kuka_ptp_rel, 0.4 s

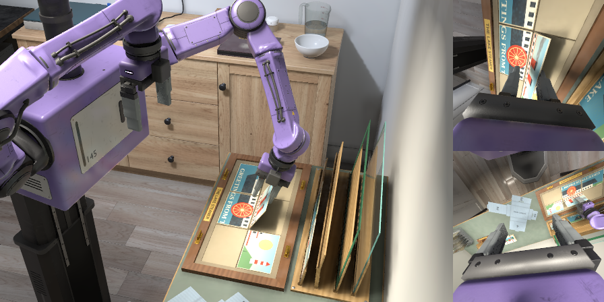R joints 147 30 85 110 104 119 -140, 290 -44 504, 0 0 -100, 0 100 0, 94. L joints 119 43 24 104 -40 -64 -30, 403 286 74, -30 -7 -95, 93 20 -31, 36. Torso joints 844. Base. Camera 837 -778 1068, -37 72 -59, 89 45 -1

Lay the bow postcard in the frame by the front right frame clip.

L: PTP_REL {A1 -8.19, A2 -3.33, A3 3.28, A4 -10.21, A5 2.74, A6 -0.09, A7 -4.71}
